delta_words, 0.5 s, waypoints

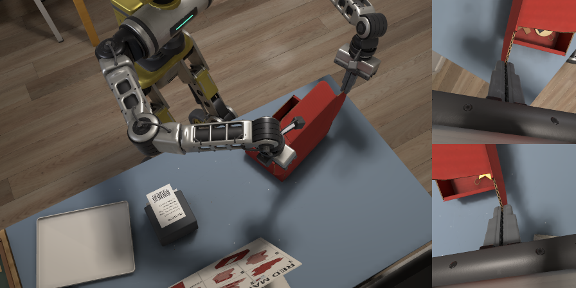R 132 1030 498, 23 96 14, 72 -7 -69, 2. L 346 1029 727, -12 96 -24, -74 8 67, 2. Base. Camera 1235, -3 88 47, 100 4 0

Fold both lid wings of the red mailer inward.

R left 6 down 7 away 10 tipaway 1 cw 13 tipright 1 close 2 L left 10 down 8 away 5 tipnear 1 ccw 14 tipleft 1 close 2 B500500500
